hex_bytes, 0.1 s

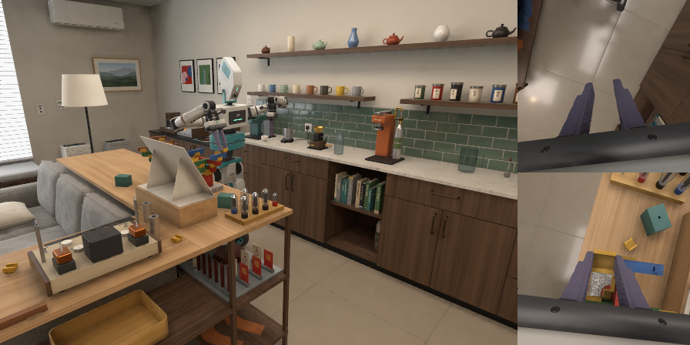R -204 400 1843, 32 91 -25, -62 0 -79, 33. L 98 422 2463, 0 100 0, 24 0 97, 32. Base. Camera 661, 0 28 96, 100 0 0

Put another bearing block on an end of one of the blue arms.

7FE7FF805800800800A35800800800800800800C09800800800
